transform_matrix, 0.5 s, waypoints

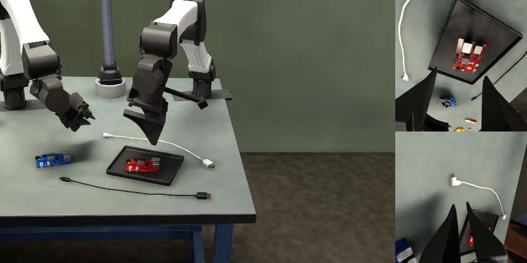R 318 -79 923, -15 66 -73, -17 71 68, 17. L 461 81 944, -6 -27 -96, 98 -22 0, 68. Camera 1568 -91 1586, -84 21 -49, 22 97 5
right matrix: -0.973 -0.172 -0.152 0.318 -0.230 0.714 0.661 -0.079 -0.006 0.679 -0.734 0.923; gripper: 0.017
left matrix: 0.205 0.977 -0.065 0.461 0.938 -0.215 -0.271 0.081 -0.279 -0.005 -0.960 0.944; gripper: 0.068

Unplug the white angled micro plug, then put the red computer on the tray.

right matrix: -0.969 -0.166 -0.186 0.309 -0.247 0.719 0.649 -0.085 0.026 0.675 -0.738 0.930
left matrix: 0.202 0.977 -0.069 0.453 0.937 -0.213 -0.277 0.085 -0.285 -0.009 -0.958 0.959
